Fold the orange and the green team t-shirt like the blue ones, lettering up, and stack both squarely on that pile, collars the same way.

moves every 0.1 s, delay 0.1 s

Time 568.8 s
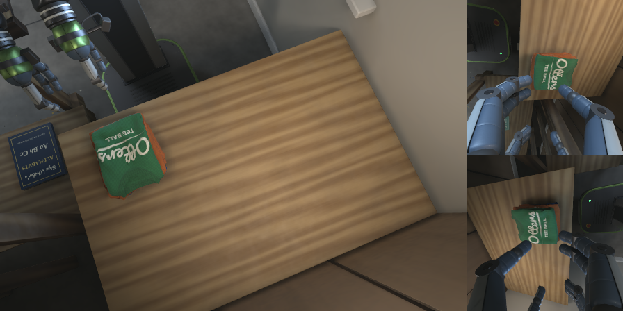C578 R393666319515596477464527589043t500470645i512529647m488530647e321631410 L419667333509596474543472414042t500530646i512471647m488471647e448639435

done
